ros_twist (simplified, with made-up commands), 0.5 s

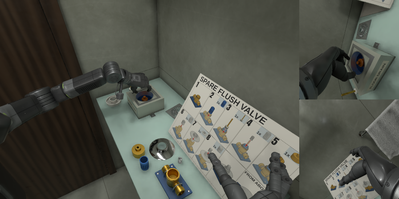R 497 -181 304, 70 71 -2, 71 -70 11, 96, tips 15 -12 123, 21 106 124, 4 106 125, -13 107 122, -28 104 102. L 616 393 103, 30 40 -87, -85 52 -5, 30, tips 15 -16 124, 15 -78 125, 7 -44 72, -10 -41 65, -21 -39 57. Base. Camera 240 -248 636, 43 66 -62, 81 -59 -7

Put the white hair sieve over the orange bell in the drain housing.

right_twist: {linear: {x: -0.001, y: 0.000, z: 0.000}, angular: {x: 0.00, y: 0.00, z: 0.00}}
right_gripper: {position: 0.096}
right_thumb: {thumb_x: 0.000, thumb_y: 0.000, thumb_z: 0.000}
right_index: {index_x: 0.000, index_y: 0.000, index_z: 0.000}
right_middle: {middle_x: 0.000, middle_y: 0.000, middle_z: 0.000}
right_ring: {ring_x: 0.000, ring_y: 0.000, ring_z: 0.000}
right_little: {little_x: 0.000, little_y: 0.000, little_z: 0.000}
left_twist: {linear: {x: -0.130, y: 0.162, z: 0.006}, angular: {x: 0.05, y: 0.06, z: 0.32}}
left_gripper: {position: 0.033}
left_thumb: {thumb_x: 0.000, thumb_y: 0.000, thumb_z: 0.000}
left_index: {index_x: 0.000, index_y: 0.000, index_z: 0.000}
left_middle: {middle_x: 0.000, middle_y: 0.001, middle_z: 0.003}
left_ring: {ring_x: 0.000, ring_y: 0.002, ring_z: 0.002}
left_little: {little_x: -0.002, little_y: 0.000, little_z: 0.002}
cmd_vel: {linear: {x: 0.000, y: 0.000}, angular: {z: 0.000}}
